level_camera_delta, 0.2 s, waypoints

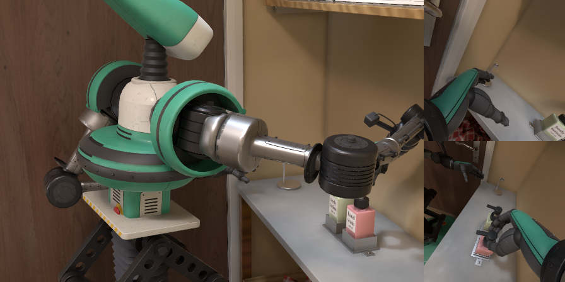R 360 484 1232, -31 95 -5, -15 0 99, 23, tips 14 27 124, 25 64 126, 6 65 125, -10 43 56, -22 41 51. L 103 545 1516, 92 30 -26, -31 14 -94, 96, tips 15 12 123, 21 -106 124, 4 -106 125, -13 -107 122, -28 -104 102. Base. Camera 652, -1 28 96, 100 3 0

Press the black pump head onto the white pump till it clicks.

R500500500500500500511t501495500i500506500m500505500r500499502l501498503 L500500500i500500500m500500500 B500500500
